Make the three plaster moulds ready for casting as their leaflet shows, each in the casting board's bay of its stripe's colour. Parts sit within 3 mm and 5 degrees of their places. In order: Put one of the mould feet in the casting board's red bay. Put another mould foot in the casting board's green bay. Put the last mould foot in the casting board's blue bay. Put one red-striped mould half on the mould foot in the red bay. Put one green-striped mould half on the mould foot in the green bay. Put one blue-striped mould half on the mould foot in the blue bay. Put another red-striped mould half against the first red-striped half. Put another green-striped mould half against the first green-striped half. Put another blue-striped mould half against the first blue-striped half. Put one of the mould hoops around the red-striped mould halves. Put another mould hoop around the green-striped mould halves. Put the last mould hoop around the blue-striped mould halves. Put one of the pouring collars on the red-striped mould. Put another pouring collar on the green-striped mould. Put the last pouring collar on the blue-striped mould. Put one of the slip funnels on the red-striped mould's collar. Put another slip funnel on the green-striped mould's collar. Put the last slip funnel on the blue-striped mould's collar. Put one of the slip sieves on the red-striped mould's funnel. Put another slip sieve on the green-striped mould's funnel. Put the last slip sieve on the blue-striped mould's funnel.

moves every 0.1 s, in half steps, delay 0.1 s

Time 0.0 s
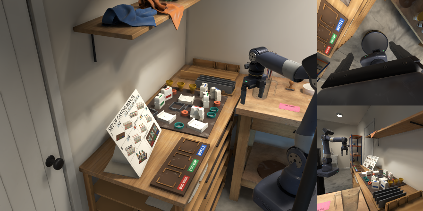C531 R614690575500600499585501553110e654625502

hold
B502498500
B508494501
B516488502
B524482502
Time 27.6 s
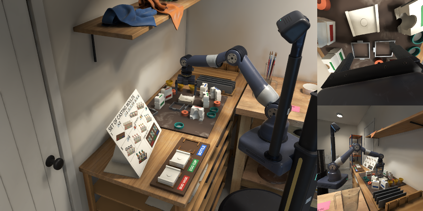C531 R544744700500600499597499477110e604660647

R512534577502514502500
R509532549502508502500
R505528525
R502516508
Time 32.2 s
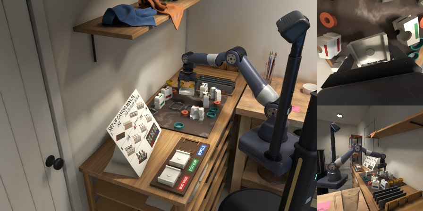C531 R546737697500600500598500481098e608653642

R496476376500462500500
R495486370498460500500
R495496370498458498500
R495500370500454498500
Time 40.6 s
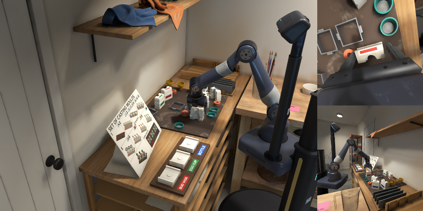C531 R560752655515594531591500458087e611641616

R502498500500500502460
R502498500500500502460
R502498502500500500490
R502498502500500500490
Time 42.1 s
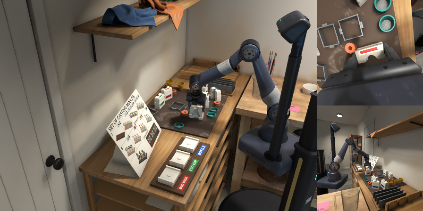C531 R556743646512594532594500465074e614638611

R457470395500470500500
R455478387500466500500
R455482387500464498500
R453486387498460498500
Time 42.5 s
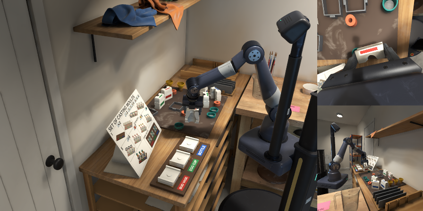C531 R546738623505594535599498489074e613637600

R454490389498458498500
R456492389500456498500
R453494385500452498500
R453494385500450498500
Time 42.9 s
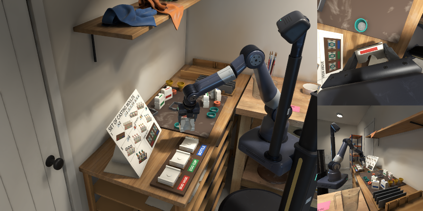C531 R535737598495594534597497522074e610640591

R453494385500450498500
R453494385502452500500
R453494385502452500500
R453494385500454500500
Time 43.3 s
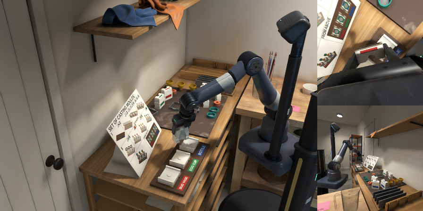C531 R525736574485594531583495556074e606645580

R453494385500456500500
R455496387500460500500
R455498385502462500500
R456500389502466500500
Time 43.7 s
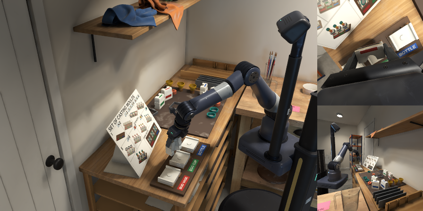C531 R514735548476594526561494579074e600654569

R459502396500470500500
R465504411500474500500
R472508428500480500500
R481512449500488500500
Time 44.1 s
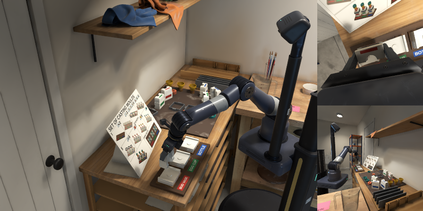C531 R506737528473594522545493589074e593668559

R487512470500494502500
R495508487
R500502498498498500500
hold
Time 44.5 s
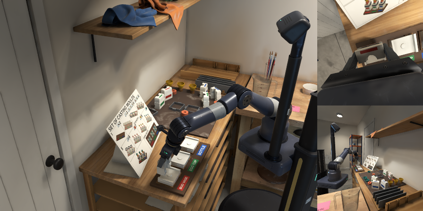C531 R504739524472594521542493590074e592672556

hold
R499506504
R497514507
R497518505
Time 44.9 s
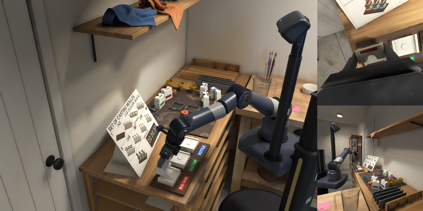C531 R503741525472594520542493590074e591673557

R500516500498500500500
R500512500497498503500
R503508503493498504500
R503506505491500504500
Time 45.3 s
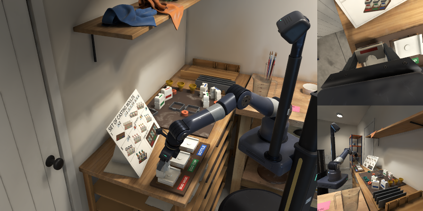C531 R503744525470594517541496591074e591672557

R503506505493500504500
R503504503
R503500503498500500500
R502498502
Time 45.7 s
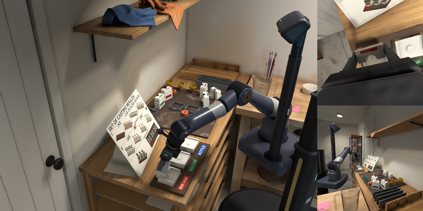C531 R503746525469594514541500591074e592670559

hold
hold
R508496498
R515496495500502500500
R515496495
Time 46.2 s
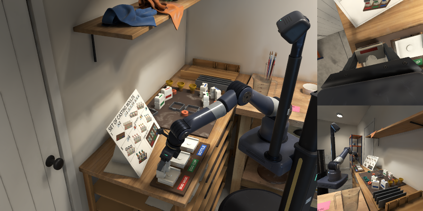C531 R504746525469594514542500591074e593669558

R512498497
R508498498
R504496499
hold
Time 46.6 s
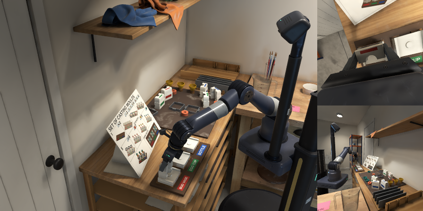C531 R506746524469594514542500591074e594668558

hold
R502498502500500502518
hold
R502498502500500500500
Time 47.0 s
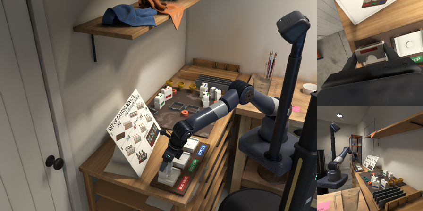C531 R506745524468594514542500591085e594668558

hold
hold
hold
R502480502
R502456502
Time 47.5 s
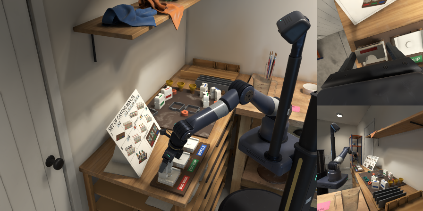C531 R506745524469594515542500591092e594667558

R504426509
R509408523
R522406553500498498500
R532422581499496496500
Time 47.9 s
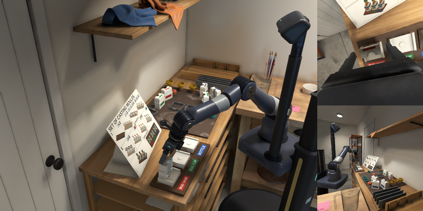C531 R507729527469594514542500591092e599658563

R541444604497494497500
R545466613497494495500
R548482619499494494500
R548494617499494494500
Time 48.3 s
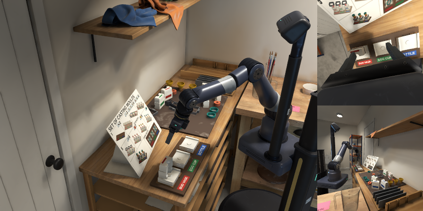C531 R516719550471595511538501593092e610642578

R548500619498492492500
R550506618498492492500
R550510618498492492500
R547512617500492492500
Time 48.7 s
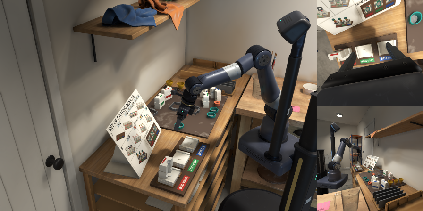C531 R527720575475597508532501595092e620634591

R548514621500492492500
R550514618498492492500
R550512620498490492500
R550512620500490492500
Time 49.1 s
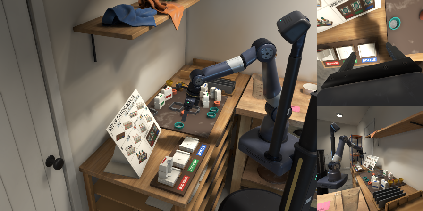C531 R537723600480598504526501597092e627631600

R550514620500492490500
R550514618500492490500
R550514620500490492500
R552514620500490492500
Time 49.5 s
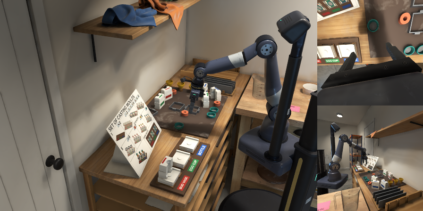C531 R548726625486599502519501598092e630630608

R550514620500492492500
R548514619500492492500
R550514620500492492500
R550514620502492491500
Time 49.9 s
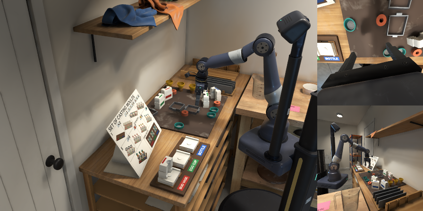C531 R560729654492600500511501599092e629632617

R550516620502492491500
R550516618501492494500
R547518617501494494500
R545520613503494493500
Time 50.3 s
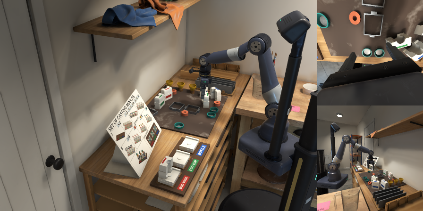C531 R571733679497600499506501600092e627636629

R539522598
R533522577501498496500
R523522552502498498500
R515520532
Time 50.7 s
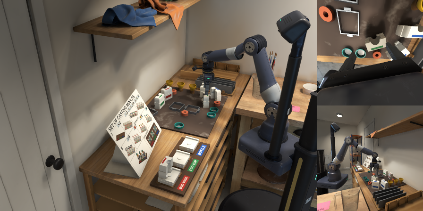C531 R577737696500600499503501600092e625641639

R507510515
hold
hold
hold
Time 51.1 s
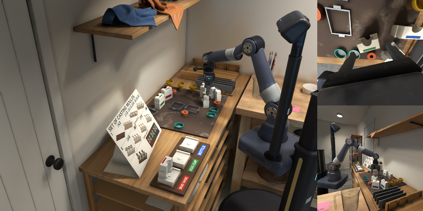C531 R578740699500600500503500600092e625642640

hold
hold
R502498498
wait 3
R499512494
R496526493
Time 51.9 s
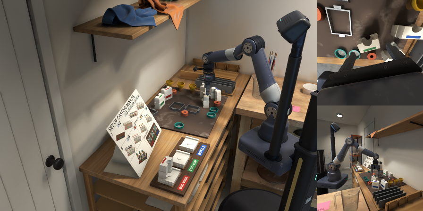C531 R578740698500600500503500600092e625642640

R499534494
R502536498
R502538498
R502534500
